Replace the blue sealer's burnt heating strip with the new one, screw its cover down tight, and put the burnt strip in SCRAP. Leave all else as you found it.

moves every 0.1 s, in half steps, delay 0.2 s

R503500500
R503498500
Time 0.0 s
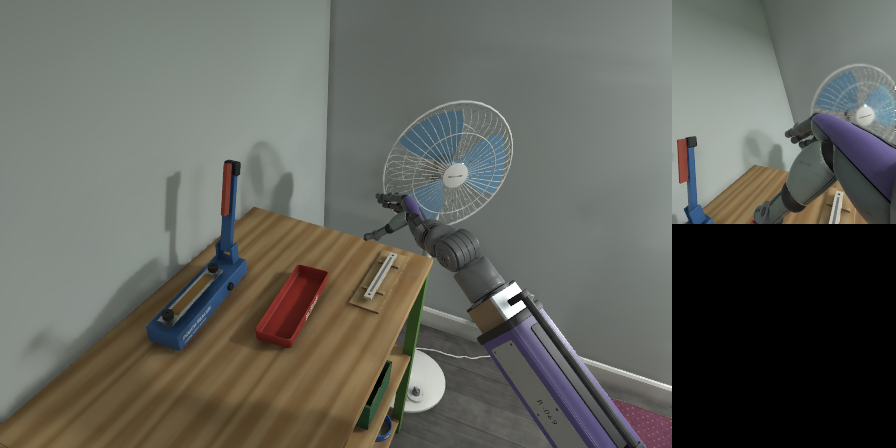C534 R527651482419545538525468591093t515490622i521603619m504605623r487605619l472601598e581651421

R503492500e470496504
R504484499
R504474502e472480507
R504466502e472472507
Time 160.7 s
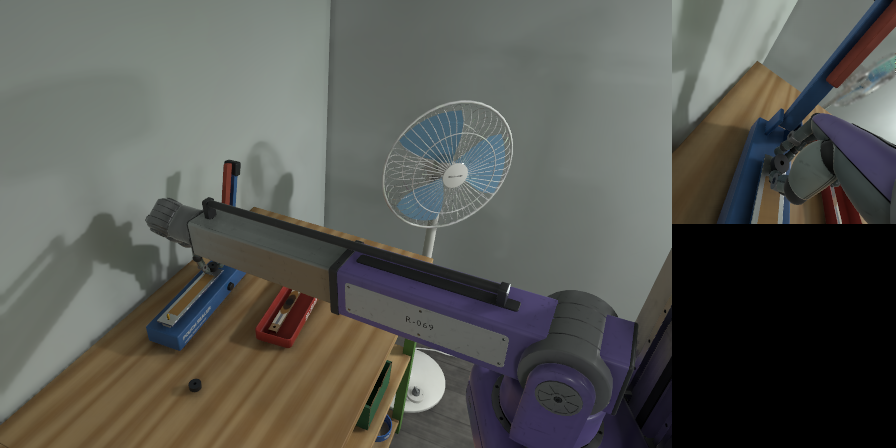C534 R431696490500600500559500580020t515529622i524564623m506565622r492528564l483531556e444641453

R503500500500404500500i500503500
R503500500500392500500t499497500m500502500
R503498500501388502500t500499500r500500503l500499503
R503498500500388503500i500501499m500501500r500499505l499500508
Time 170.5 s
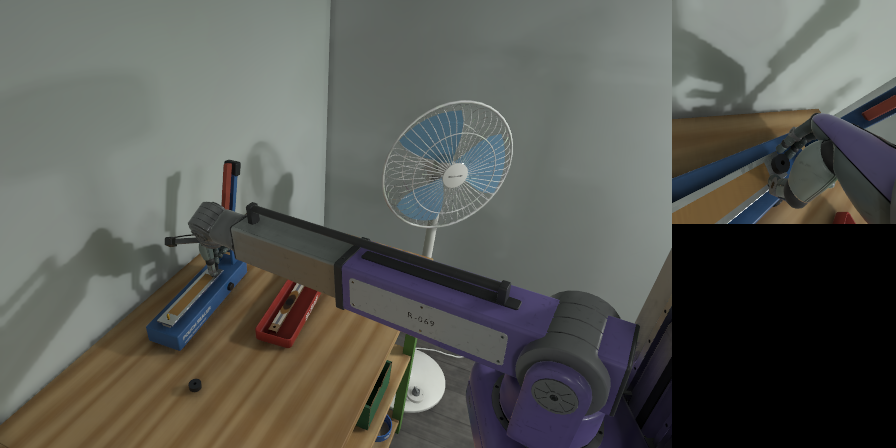C534 R431696490502600499470501595030t515525622i523570623m506570623r492530573l482531564e465641450

R504498502500390503500r500501502l500501504
R503498503498390504500
R503498503498390504500
R501498502498394504500l500500501
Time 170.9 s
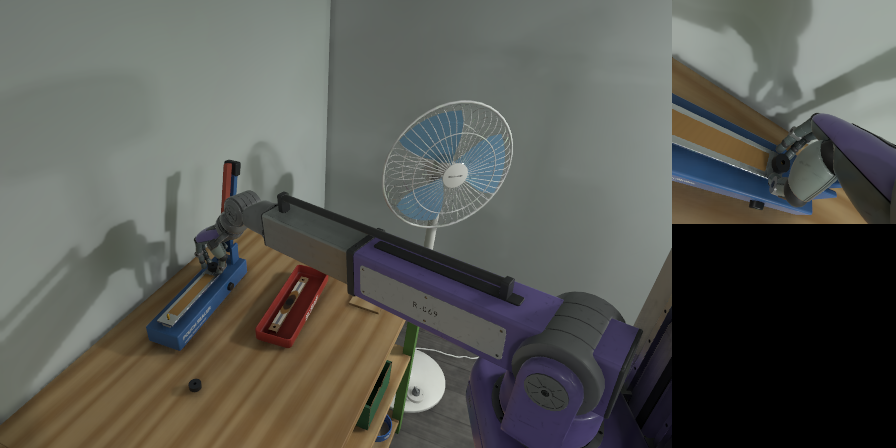C534 R431696490502600500412502547029t515526622i524570623m506569623r491531578l482532569e479641461

R501498502497404503500
R501498502497438503500
hold
hold
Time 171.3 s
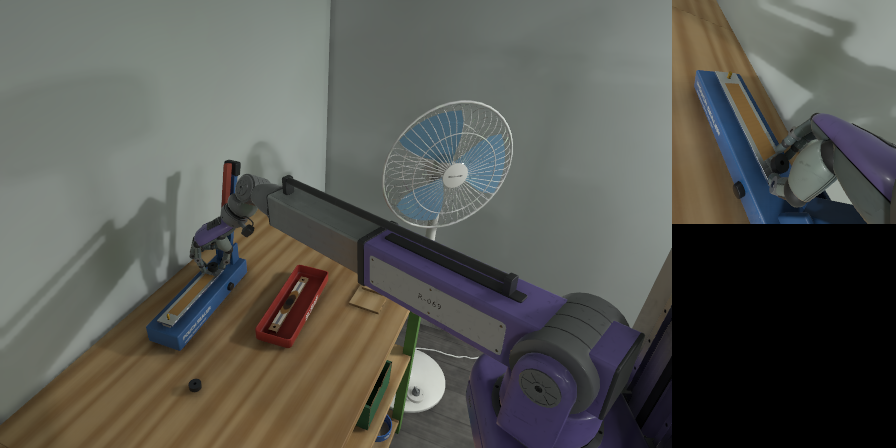C534 R431696490500600501402500481029t515526622i524570623m506569623r492531578l482532570e481641479

hold
hold
Rt500503500i500499500m500497500
R503500500500502500500t500504500i500495500m500495500
R503500500500504500500t500504500i500492500
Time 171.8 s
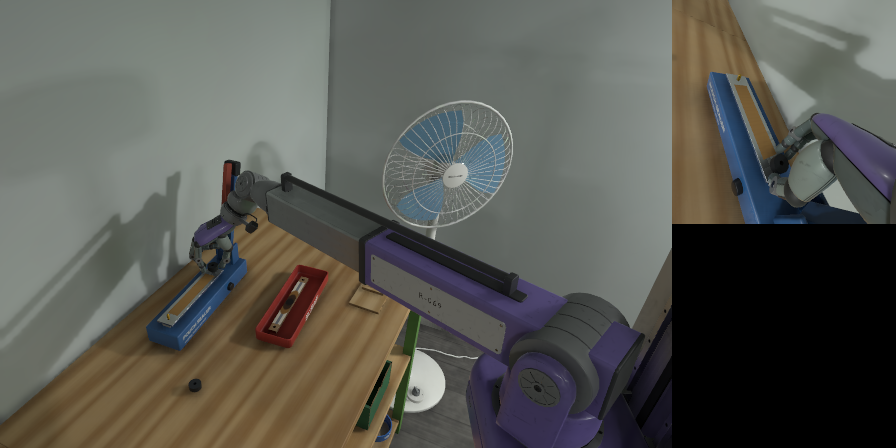C534 R431696490500600500403500475029t515526622i524570623m506569623r492531578l482532570e480641483

R502500499500508500500t500504500i500497500m500495500
R502500499500522500500t500499500i500496500
R502502499500544500500t501505499i500499500m500498499r500500499
R503502497500574500500t502513496i499494499m500495498r500499496l501500497
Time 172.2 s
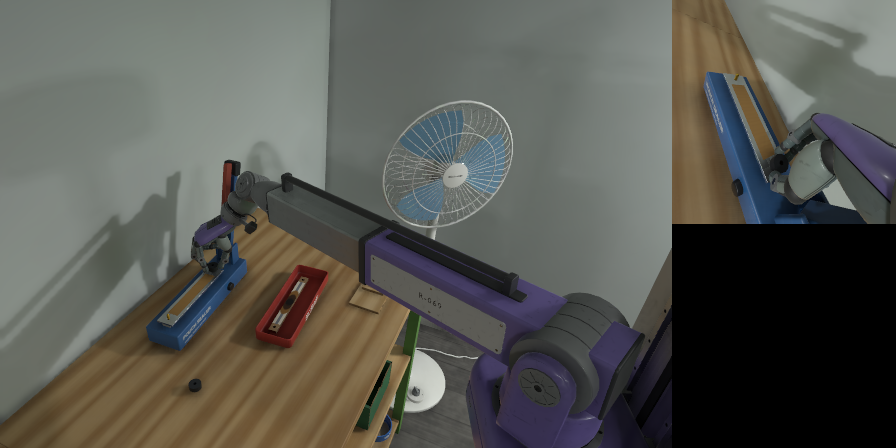C534 R431696490500600500402500480021t514529622i524565623m506564623r492531578l482532570e480641482

R503500497502598499500t503522492i498491497m500491496l502499496
R503500497502608499500i498489497m500491496r500499496
R502500499503612500500t504521492i498486497m500489496r500499496l502499496
R502498499503614500500r500499496l501499496
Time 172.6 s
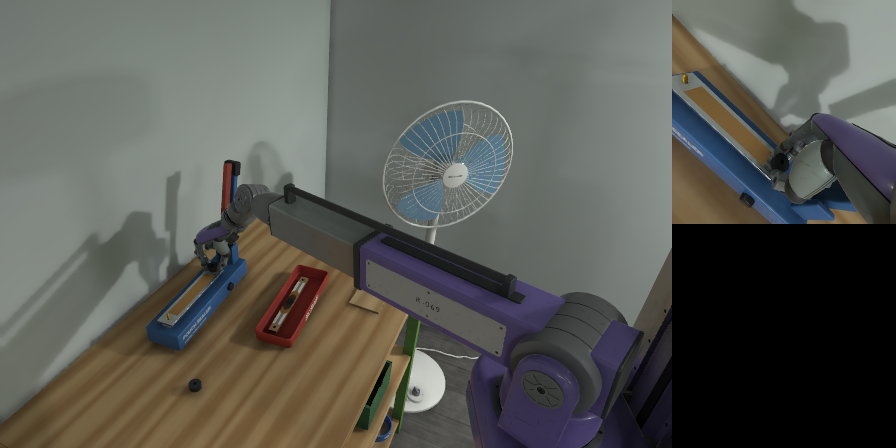C534 R432696490501600499406501534017t514532621i524565623m506563622r492531575l483532567e482641470

R499498498503614500500r500499496l501499496
R499500498503612500500r500499496l501499496
R502500499502612499500t506521492i498488497r500499496l501500497
R502500499502614499500i498489497r500499496l501500497
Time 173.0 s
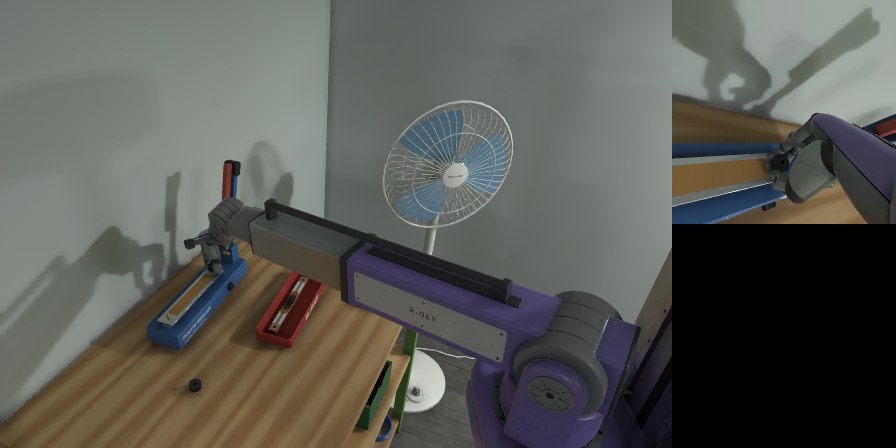C534 R431696490500600499457501590016t513531621i524563623m507562623r492530571l484530562e474641454

R500500500502614499500r500499496
R500498500500610497500
R500498500500598497500t506520492i498490497m499492496r500500496l500501499
R500498500500562497500t506519493m499492497
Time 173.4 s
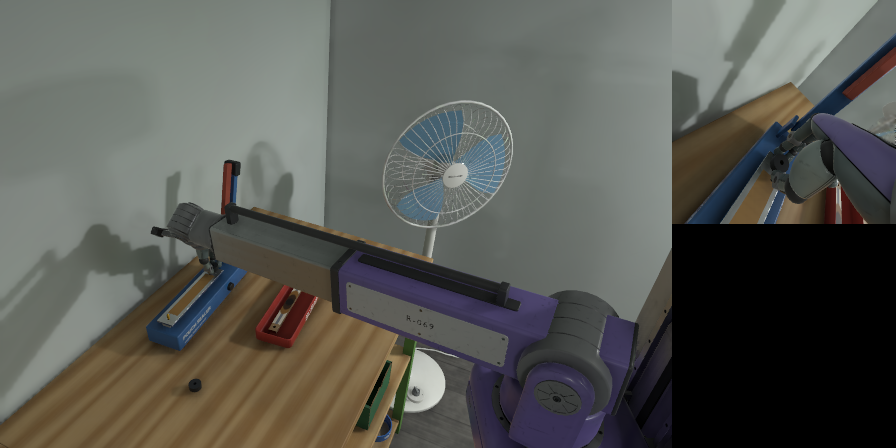C534 R432696490498600500534501594016t514531622i524563623m507562622r492528567l484530558e455641449

Rt506517494i498491498m499493497l500501499
Rt506518494r500500497
Rm500493497
Rt505519493
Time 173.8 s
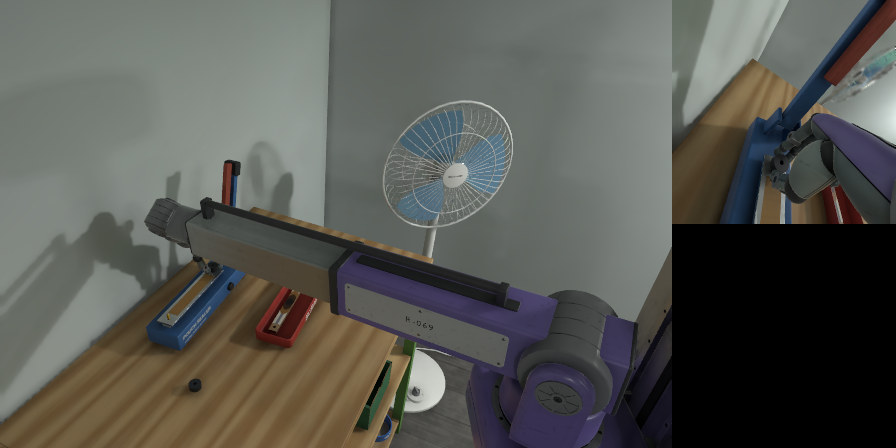C534 R431696490499600500565500576017t514531622i524563623m506562622r492528565l483531557e443641454

Rt503510497i499495499m500496499r500500499
Rt500500499i501500500m499500500r500500501
R500500500500496500500t500499500i500501500m500501500
R500500500500490500500
R502500499500478500500t501500500i499501500m500501500
R503500500500464500500t501499500i500501500m500501500
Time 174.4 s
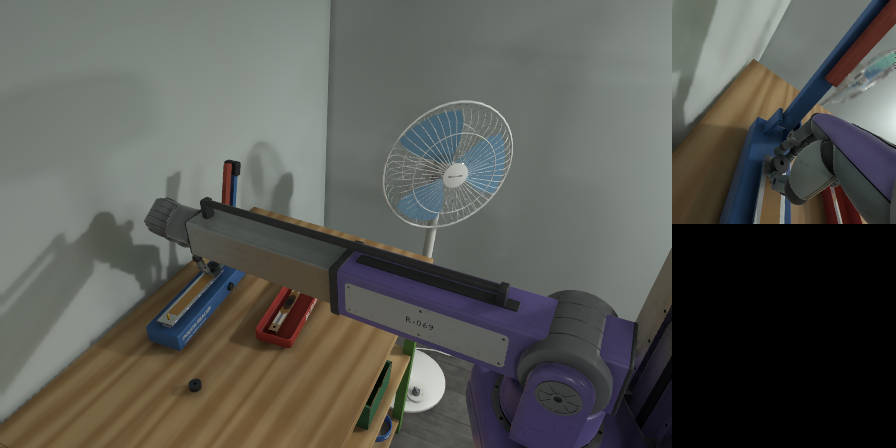C534 R431696490500600500563500577020t514529622i525564623m505563623r493528565l483531556e443641454

R503500500500442500500t501495500i500505500m500505500l500500501
R503500500500416500500t500496500i500506500m501506500r499501505l499500502
R503500497501396502500i500504500r499501506l499500508
R504500499500388503500t501500500m501502500l500499508
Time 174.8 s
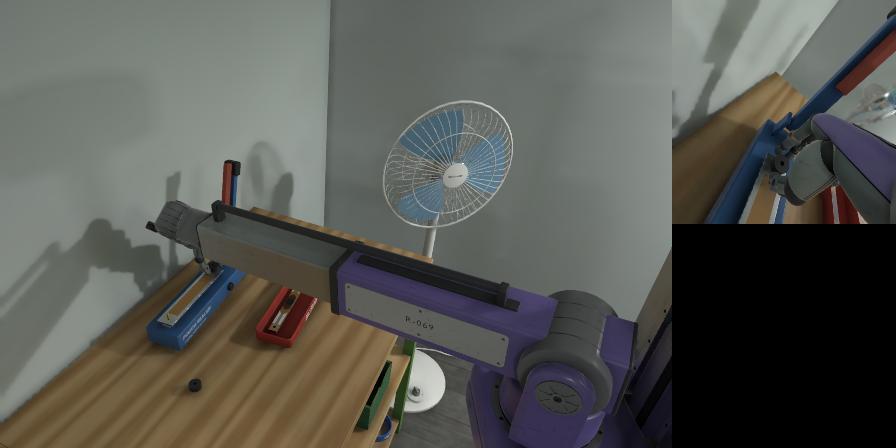C534 R431696490501600500536500593026t515526622i524568624m505567623r493528565l483531557e449641451

R504500499500388503500t500501500r500502508l500501509
R503500500500390503500r500501503l500500505
R503500500500390503500r500501503
R504498502500390503500i499499500r500501502l500501502
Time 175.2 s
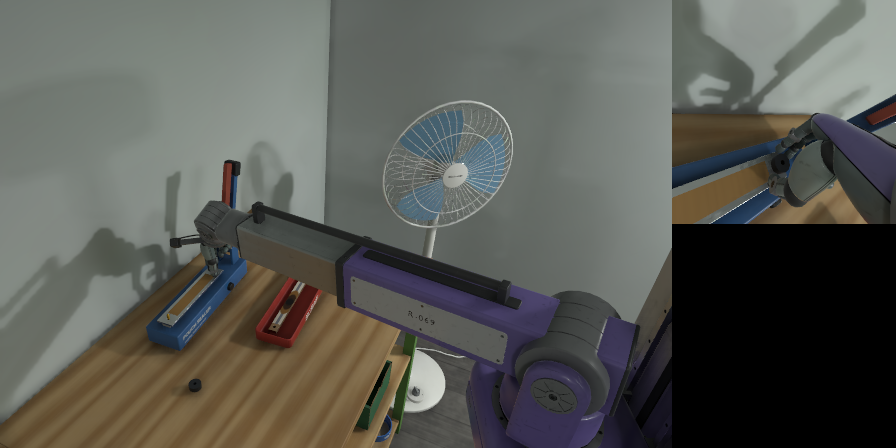C534 R431696490501600499461501592030t515525622i524570623m506570623r492530575l482531566e468641451

R504498505500390503500l500501502
R503498503500390503500l500501502
R503500503498392504500l500501502
R501500502497394503500l500501502
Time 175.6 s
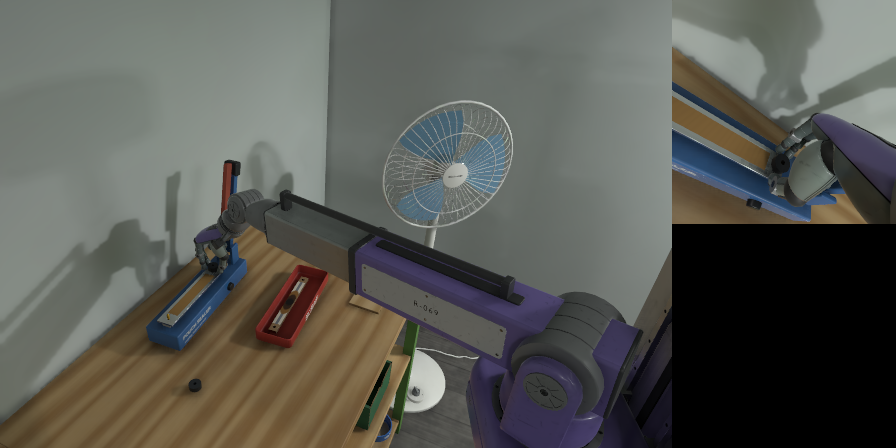C534 R431696490502600501408501539029t515526622i523569623m506570623r492531577l482531569e480641463

R501498502497418503500
R503498500497458503500
hold
hold
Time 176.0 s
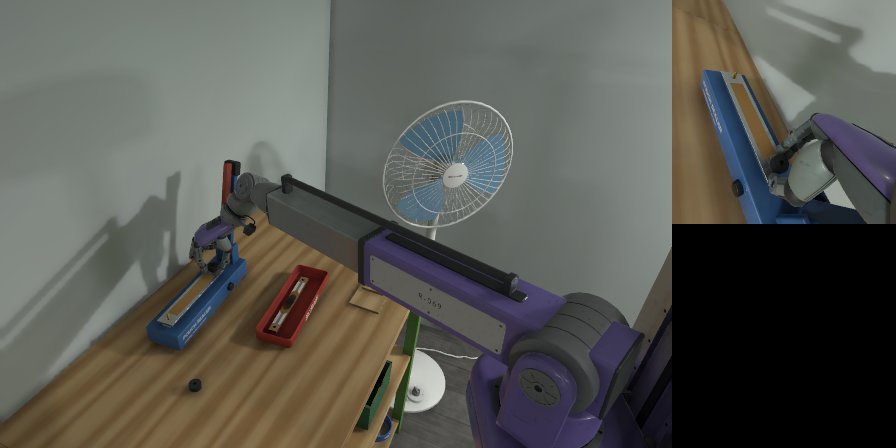C534 R431696490500600501403500477029t515526622i523569623m506570623r492532578l482532570e480641481

R502500499499500498500
hold
hold
Rt500502500i500495500m500498500
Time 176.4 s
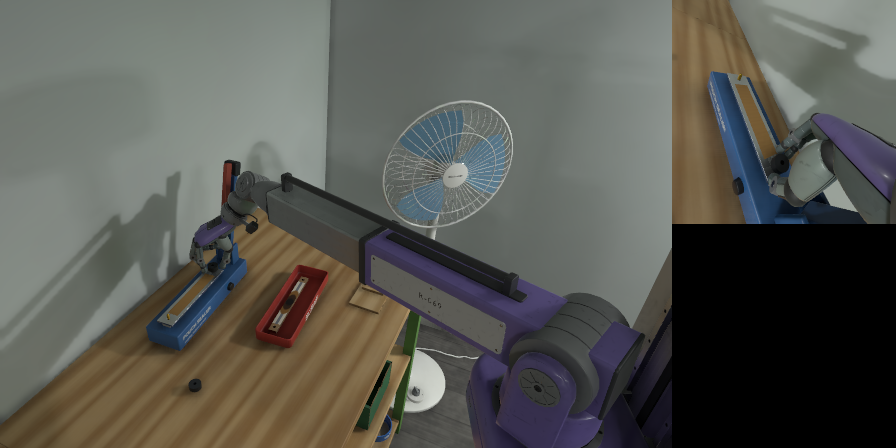C534 R431696490500600500403500475029t515526622i523569623m506570623r492532578l482532570e480642482

R503500500500502500500t500505500i500492499m500495500
R501500502500504500500m500495500
R503500500500508500500t500505500i500498500m500495500
R503500500500522500500t500501500m500499500
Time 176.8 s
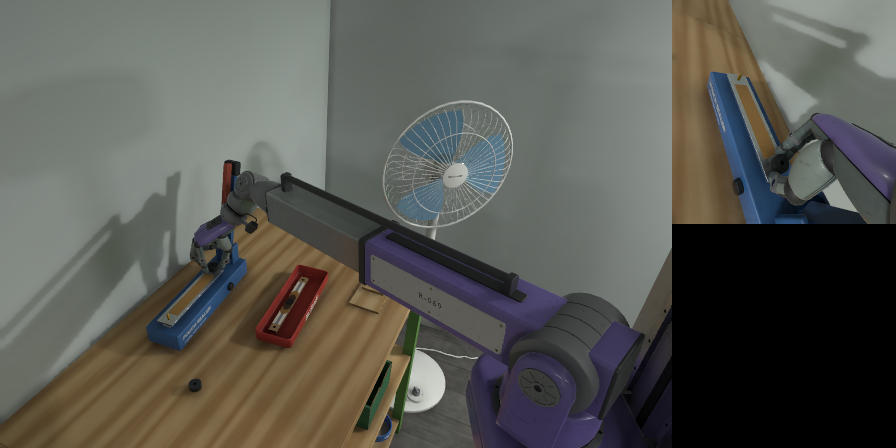C534 R431696490500600500403500476022t515529622i524565623m506567623r492532578l482532570e479641482

R502500499500544500500t501509497i499495499m500496498r500499498l501500499
R502500499500574500500t502515495i499490498m499492497r500499496l501499496
R502500499501598502500t502513496i499491498m500494498l502499496
R502500499503608500500t503514495i498490498m500495498r500499496l502499496
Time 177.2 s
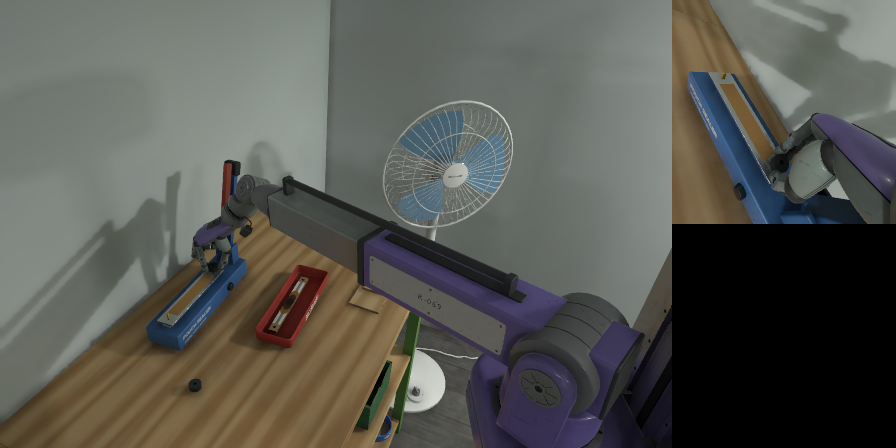C534 R431696490501600499400501498019t514530622i524564623m506564623r492531577l482532570e481641479

R502500499503612500500t504516494i498490498m500494498r500499496l502500496
R502500499503612500500t505519493i498489497m499493497r500499496l501499496
R502500499503614500500t505521492i498487497m499492497r500499496l501499496
R502500499502612499500t505520492r500499496l500499496
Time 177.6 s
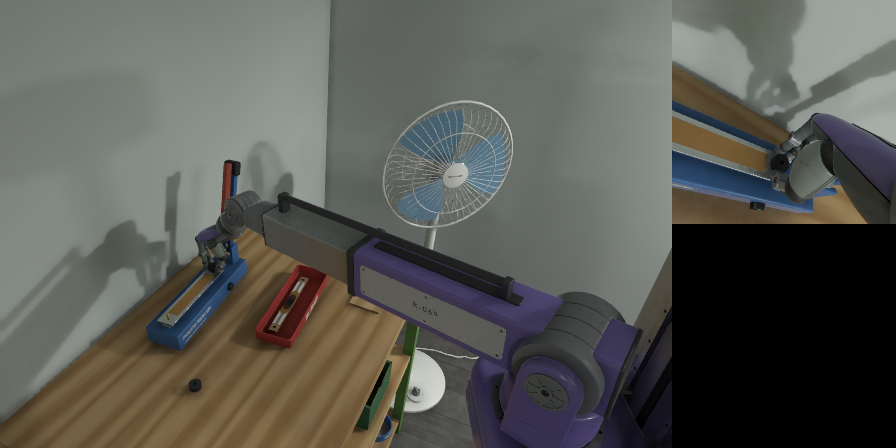C534 R431696490500600499426501567017t513531621i524563623m506563622r492530573l484531564e480641461

R500500500502614499500r500499496
R500500500502614499500r500499496l500500498
R500500500503614497500m500493497r500499496l501501498
R502500499500610497500
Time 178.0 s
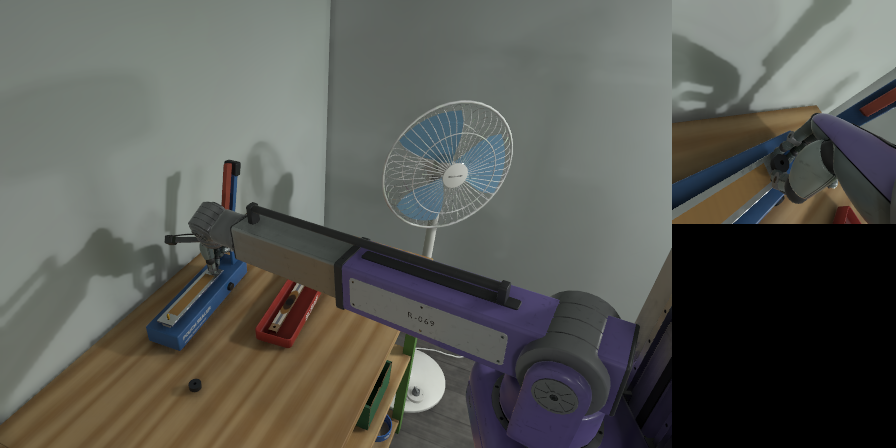C534 R431696490499600499495501600016t514531621i525563623m506562622r492529568l483530559e465641450

R502498499500598497500
R502498499500562497500t506521491m500494497r499501498l500500499
hold
R503498500499506498500
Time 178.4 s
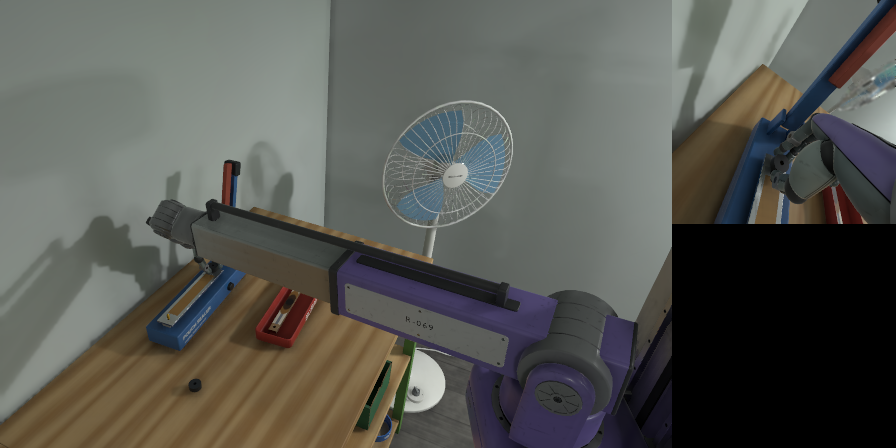C534 R431696490499600501561500579016t513531622i525562623m506562622r492528566l484531557e446641452

Rt505518493i497490497m500495498r500500498
Rt505515495i497491498m500497499
Rt502508498i499496499m500499500r500500499
R502500499500498500500t500501500i501500500m500499500r500500501
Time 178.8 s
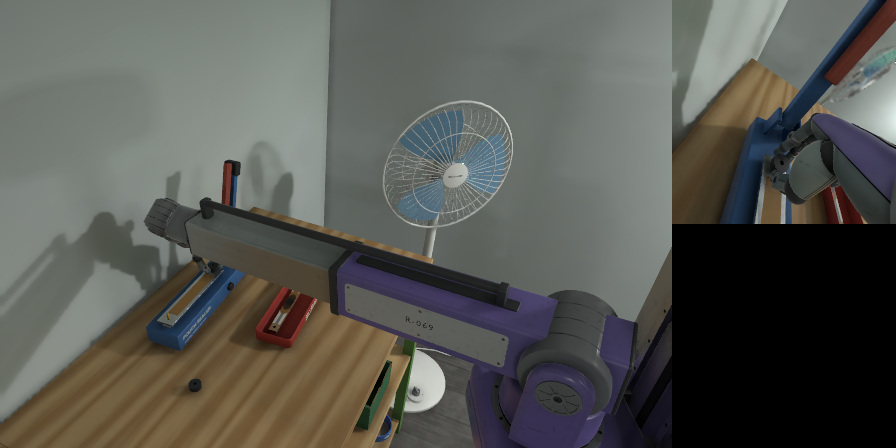C534 R431696490500600500565500576017t514531621i524563623m506562622r492529565l483531556e443641454

R502500499500494500500t500500499i501500500m500500499
R502500499500490500500t500500499i501500500m500501499
R500500500500480500500t500500499i500501500
R500500500500464500500t500499500m500502500
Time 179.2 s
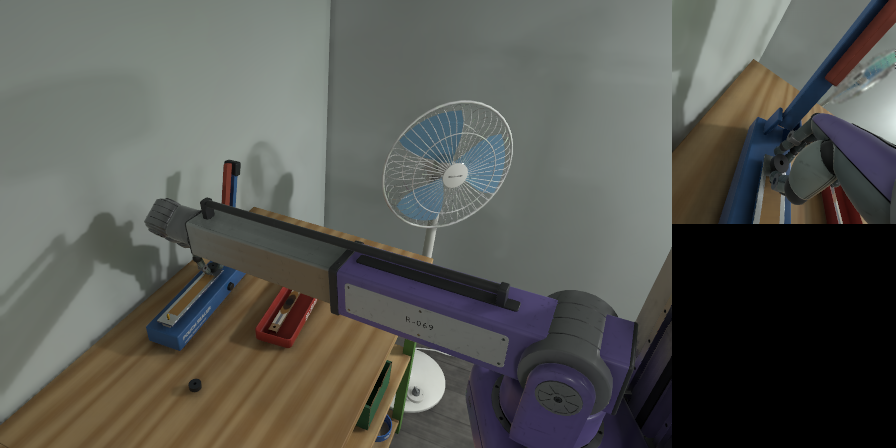C534 R431696490500600500563500577020t514529622i525564623m506563622r492528565l483531556e443641453

R503500500500440500500t500496500i500505500m500505500
R503500500500414500500i500504500m500505500
R503500500500396500500t500498500r500500501l500500502
R503500497500390503500t501500501i499502500m500501501r499501505l500499505
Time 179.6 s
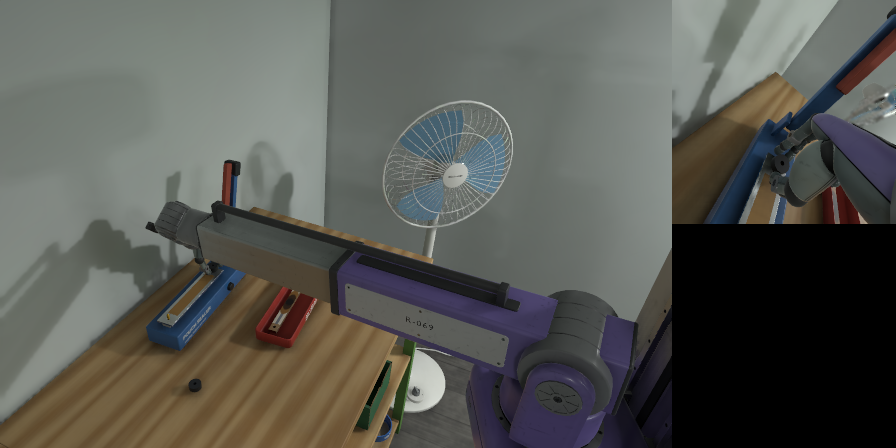C534 R431696490501600500536500593025t514527621i525567623m506567622r492528565l483531556e449641451

R504500499500390503500r499501505l499501507
R503500500500388503500i499501500m501500501l500500506
R504498502500390503500r500501503l500502509
R504498502500390503500r500501503l500501507
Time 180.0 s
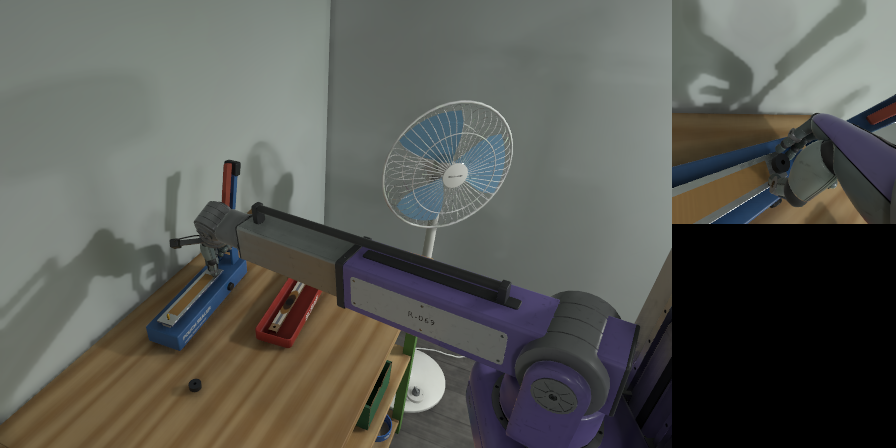C534 R431696490501600499461501592029t514526622i524570624m506569622r491529570l482530562e468641451

R504498502500390503500r500501503
R503500503498390504500r500501503
R503498503497392503500r500501503l500501502
R501498502497394503500l500501502
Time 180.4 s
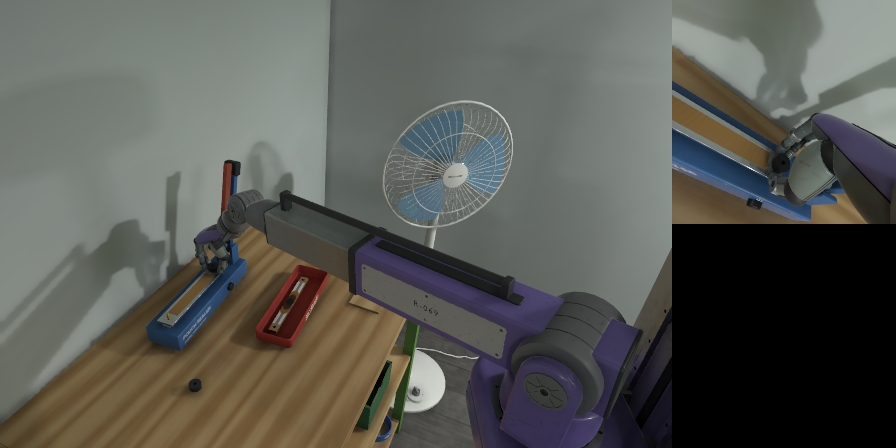C534 R432696490502600501408501539029t515526622i524570623m507569623r491531575l482531568e480641463

R501498502497418503500
R501500502497458503500
hold
hold
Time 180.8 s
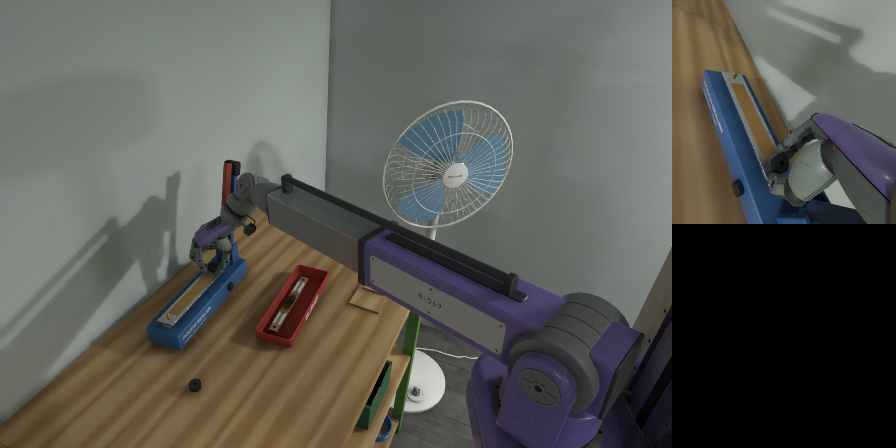C534 R431696490500600501403500477029t515526622i524570623m507569623r491532578l482532570e480641481

hold
Rt500504500i500494500m500497500
Rt500506500i500492499m500495500
R503500500500502500500m500495500
R503500500500508500500t500502500i500498500m500495500
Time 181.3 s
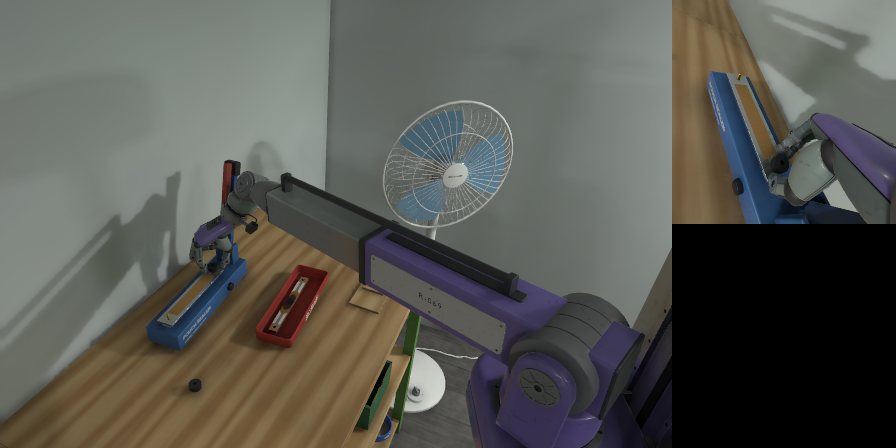C534 R431696490500600500403500476027t515526622i524569623m507569623r491532578l482532570e480642482

R502500499500524500500t501505498i499497499m500498499r500500499
R502500499500544500500t502514495i499492498m499495497r500499496l501500498
R502500499500574500500t502517494i499491498m499494497l502499496
R502500499500598500500r500499496
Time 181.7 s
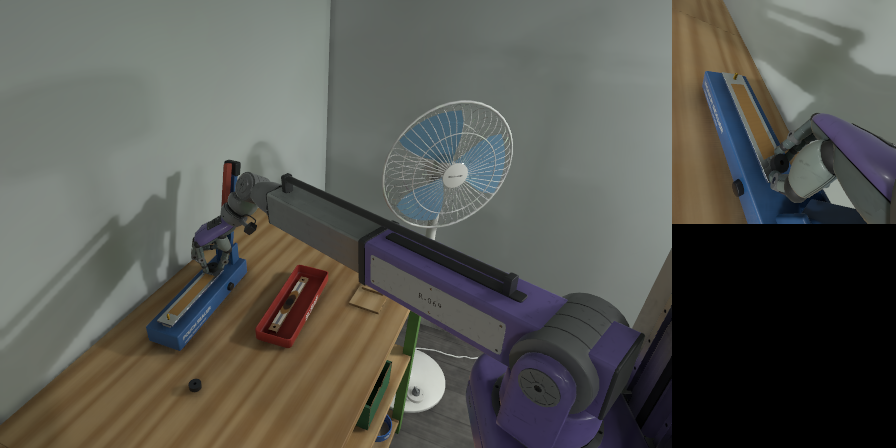C534 R431696490500600500401500483020t515529622i524564623m507564623r491532578l482532570e480642481

R502498499503610500500t503517494i498490498m500495498r500499496l502500496
R502498499503610500500t504519493i497489497m500493498r500499496l502500496
R502500499503612500500t504521492i497487497m500492497r500499496l501499496
R502500499502612499500r500499496l501499496
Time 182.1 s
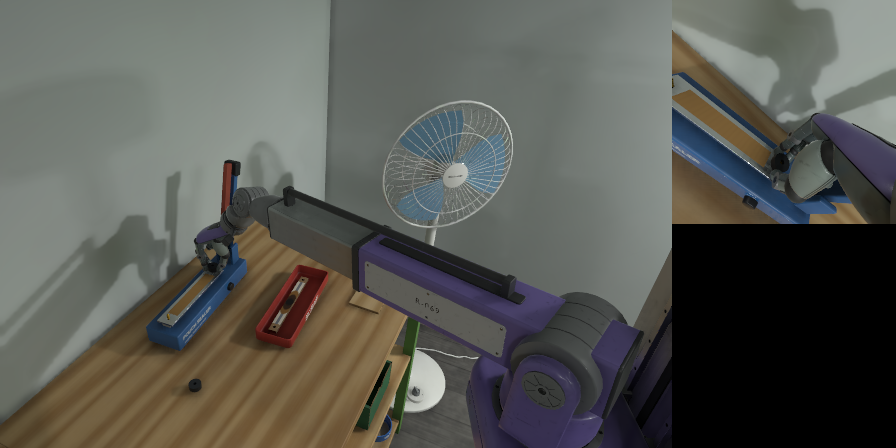C534 R432696490501600499410501543017t514532622i525564623m506563622r492530574l483531566e481642465

R500500500502612499500r500499496l500499496
R500500500502614499500r500499496
R501500502503614497500r500499496l500500498
R501500502502612496500r500500496
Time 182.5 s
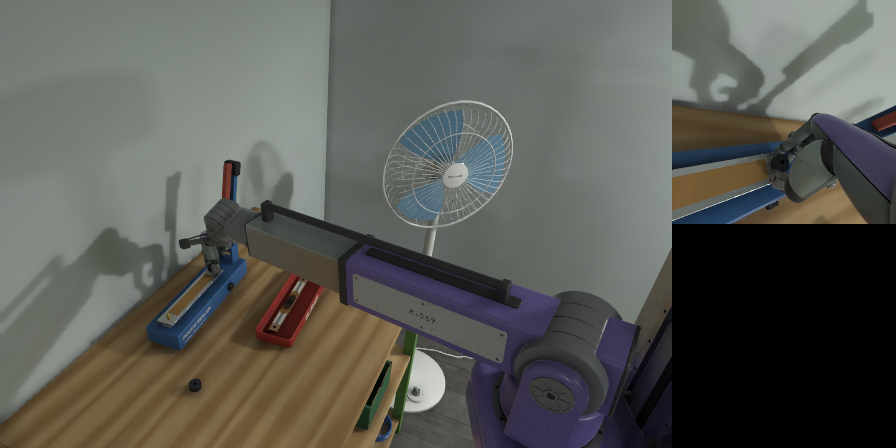C534 R431696490499600498466501594016t514532622i524563623m506563622r492529570l484530560e470641452

R503500500500608497500
R503498500500598497500m500493497r500500497l500501499
R503498500500562497500
hold
